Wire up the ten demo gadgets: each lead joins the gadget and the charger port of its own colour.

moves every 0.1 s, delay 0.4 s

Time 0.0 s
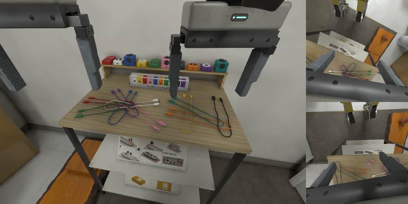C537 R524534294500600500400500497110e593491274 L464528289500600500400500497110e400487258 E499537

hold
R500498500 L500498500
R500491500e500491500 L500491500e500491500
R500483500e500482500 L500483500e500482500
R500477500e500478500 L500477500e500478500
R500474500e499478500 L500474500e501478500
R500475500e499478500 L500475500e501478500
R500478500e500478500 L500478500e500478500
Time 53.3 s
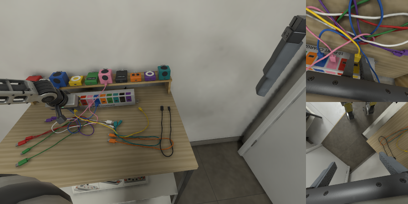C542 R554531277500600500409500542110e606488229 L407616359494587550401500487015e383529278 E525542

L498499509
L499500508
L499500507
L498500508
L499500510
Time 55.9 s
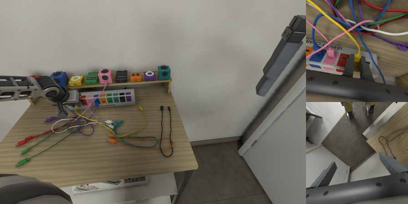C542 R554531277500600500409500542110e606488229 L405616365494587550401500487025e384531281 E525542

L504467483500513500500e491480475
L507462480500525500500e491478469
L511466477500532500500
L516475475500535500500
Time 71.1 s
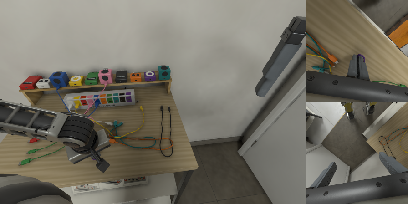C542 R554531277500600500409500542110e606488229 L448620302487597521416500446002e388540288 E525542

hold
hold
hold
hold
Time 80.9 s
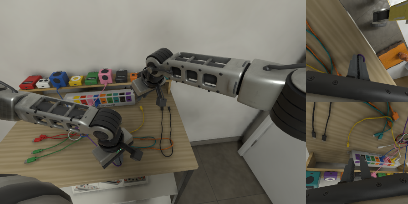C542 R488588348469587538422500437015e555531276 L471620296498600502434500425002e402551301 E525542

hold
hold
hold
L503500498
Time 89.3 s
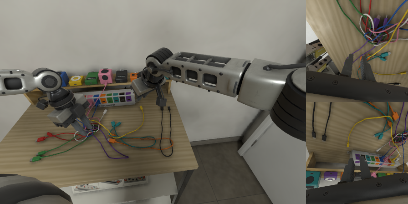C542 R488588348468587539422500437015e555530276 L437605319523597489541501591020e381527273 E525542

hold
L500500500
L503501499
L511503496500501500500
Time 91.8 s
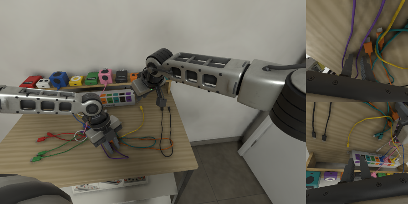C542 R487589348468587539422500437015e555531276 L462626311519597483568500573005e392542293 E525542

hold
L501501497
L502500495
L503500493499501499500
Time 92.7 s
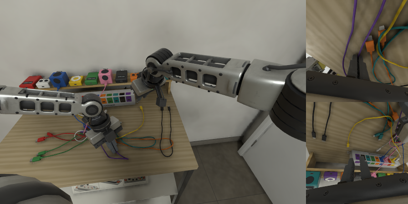C542 R487589348468587538422500437015e555531276 L463626309519597482568500573002e392543293 E525542

L502499495
L503499495
L503499494500501500500
L503499494
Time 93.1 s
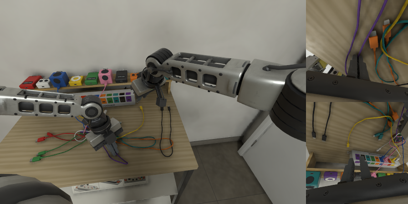C542 R487588348468587538422500437015e555531276 L464625307519597482569500572002e392543293 E525542

L502499495
L502499495
L503499495
L503499494500501500500
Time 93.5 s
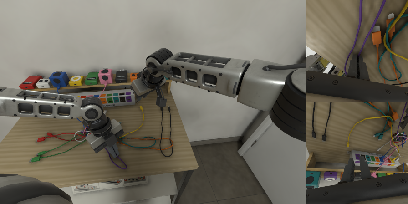C542 R488589348468587538422500437015e555531276 L465625305519597482570500572002e392543293 E525542

L503499494
L503500494499501499500
L503500495
L503499495
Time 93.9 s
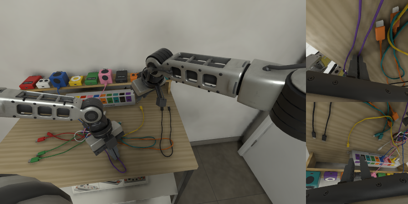C542 R488589348468587538422500437015e555531276 L466624303519597482570500572002e392543293 E525542

L503499494500501500500
L503499494
L504499493
L504499493499501499500
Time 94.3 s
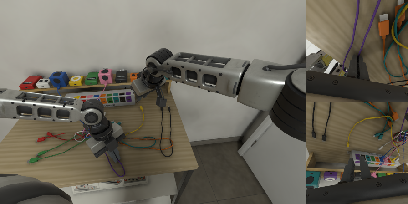C542 R488589348468587538422500437015e555531276 L467624300519596481571500571002e392543293 E525542

L504500494
L504500494500501500500
L505499493500501500500
L505499492499501499500
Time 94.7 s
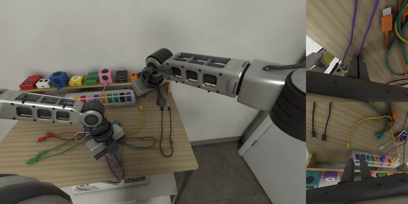C542 R488589348469587538422500437015e555531276 L468624298519596481571500570002e393544293 E525542

L505499492499501499500
L505499492
L505499493499501499500
L505500493
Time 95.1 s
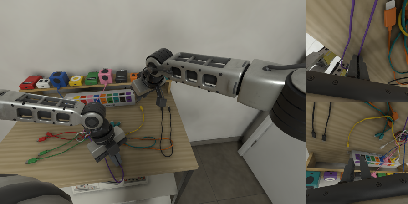C542 R488589348469587538422500437015e555531276 L469623296518597481572500569002e393544293 E525542

L505500493499501500500
L505499493
L504499494500501500500
L504499494500501499500
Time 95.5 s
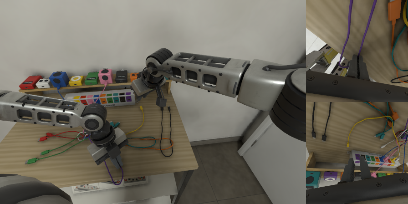C542 R488589348468587538422500437015e555531276 L470623294519596480573500568002e394545294 E525542

L504500494
L504500494499501499500
L505499493
L505499493499501500500
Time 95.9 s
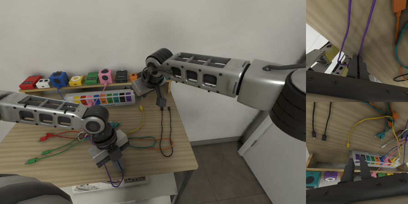C542 R488589348468587538422500437015e555531276 L472623292518596480574500567002e394546295 E525542

L505499493
L505500494500501499500
L505500493
L500500500499500500500
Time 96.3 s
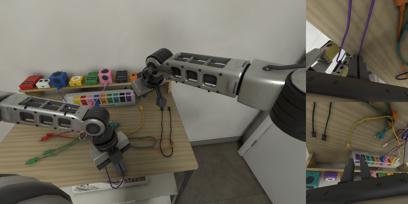C542 R488589348469587538422500437015e555531276 L473623290519596480575500567002e395546295 E525542

hold
hold
hold
hold
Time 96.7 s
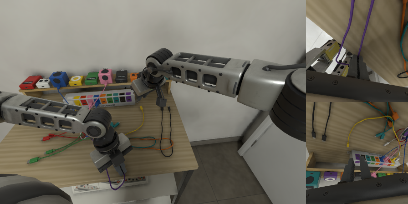C542 R488589348469587538422500437015e555531276 L474623288518596480575499566002e396547296 E525542

hold
R512515489494500495500
R523529479489500491500
R521526481490500492500
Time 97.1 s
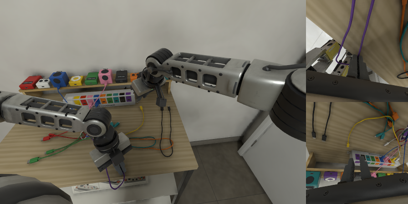C542 R488589348468587538422500437015e555531276 L474622289518596479575500566002e396547296 E525542

R512515488494500495500
R505507494
hold
R501500500
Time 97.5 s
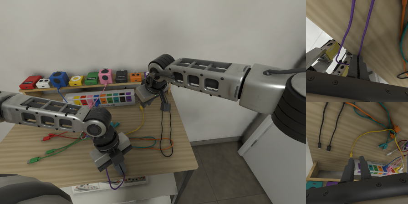C542 R494597342477593528422500437015e557532276 L474622289518596479575500566002e395547296 E525542

hold
hold
hold
L502500497
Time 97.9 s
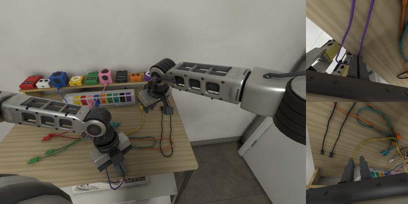C542 R496599341479594526422500437015e557533276 L474622289518596479575500566002e396547296 E525542

L504500496500501499500
L505500495
L506500494
L506500493
L506500492
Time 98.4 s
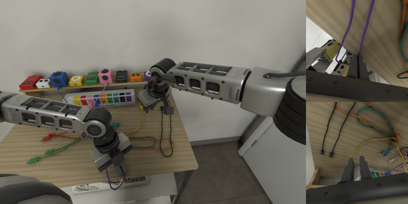C542 R496599341479594526422500437015e558533276 L474622289518596480575500566002e396547296 E525542

L507500492498501499500
L507499492
L508499492
L500500500500500500500
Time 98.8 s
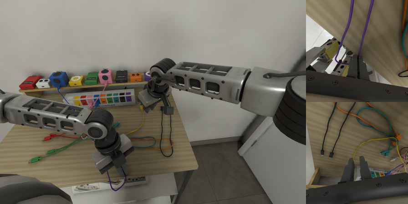C542 R496599341479594526422500437015e558533276 L476623287518596480575499566002e397548297 E525542

L498500501499500499500
hold
hold
hold
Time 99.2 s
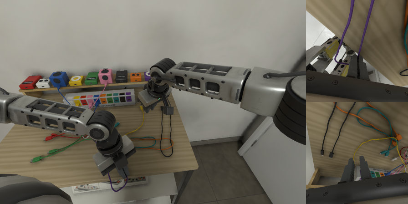C542 R496599341479594526422500437015e558533276 L476622287518596480576500565002e398549297 E525542

hold
hold
L501500496
L491498486499501499500
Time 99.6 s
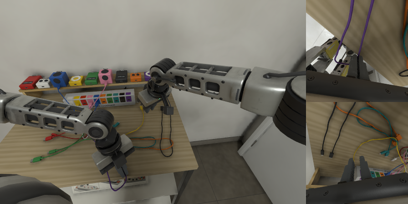C542 R496599341479594526422500437015e558533276 L476622287518596479575500566002e397548297 E525542

L480495476
L482490477
L490488485
L497492493
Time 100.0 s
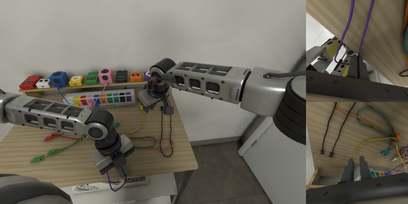C542 R496599341479594526422500437015e557533276 L474622285518596479576500565002e395547295 E525542

hold
hold
hold
hold
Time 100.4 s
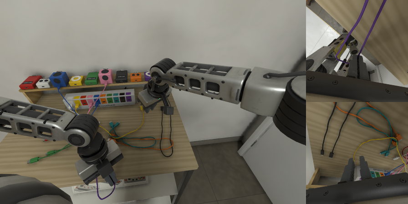C542 R496599341479594526422500437015e558533276 L468618280519596479576499565002e390542290 E525542

hold
L507500500497500498500
L519499509493500495500
L530497518490500492500
L534492523489500491500
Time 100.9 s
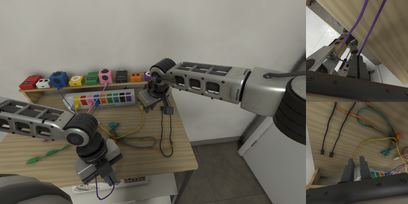C542 R496599341479594526422500437015e558533276 L468618280519596479576500565002e390542290 E525542

L531483522489500490500
L521470516490500490500
L507463507492500492500
L490464494
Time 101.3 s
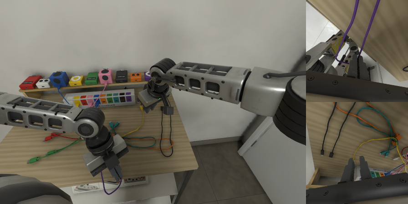C542 R496599341479594526422500437015e558533276 L476618286525592470576501565002e395546295 E525542

L477475482
L470493473
L468510469
L471523469
